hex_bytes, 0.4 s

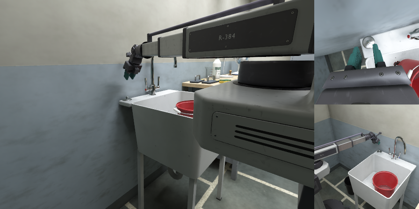R -180 90 1032, -41 80 44, 72 0 69, 32. Base. Camera 560, 0 26 97, 100 1 0

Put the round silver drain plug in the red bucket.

6C17FE9A8800800800A92800800800
